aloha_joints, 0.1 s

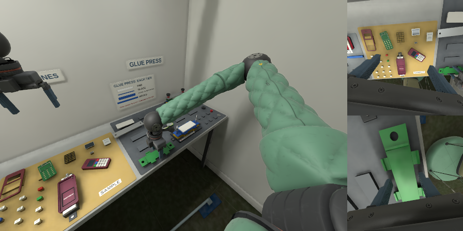R joints 106 40 -119 133 86 -68 165, 539 -103 25, 0 0 -100, -96 -26 0, 60. L joints 109 59 -89 113 106 -101 56, 677 300 322, 0 0 -100, 0 -100 0, 110. Torso joints 578. Base. Camera 143 -32 550, 75 -31 -59, -38 -92 0
[1.905, 1.023, -1.561, 1.978, 1.845, -1.767, 0.983, 1.00, 1.850, 0.699, -2.081, 2.314, 1.498, -1.187, 2.881, 0.55, 0.578, 0.000, 0.000, 0.000]

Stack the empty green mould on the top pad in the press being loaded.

[1.905, 1.023, -1.561, 1.978, 1.845, -1.767, 0.983, 1.00, 1.846, 0.698, -2.083, 2.313, 1.492, -1.186, 2.883, 0.55, 0.578, 0.000, 0.000, 0.000]
